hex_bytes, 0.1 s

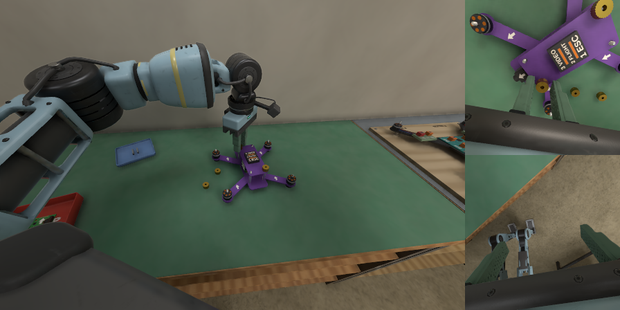R 395 183 22, 0 100 0, 95 0 -33, 110. L 24 314 376, 1 100 -1, -53 0 -85, 25. Base. Head 19 44. Camera 388, 0 69 72, 100 0 0

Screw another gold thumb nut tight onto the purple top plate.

80080080080080080000080080080080080180EEAE800800800800800
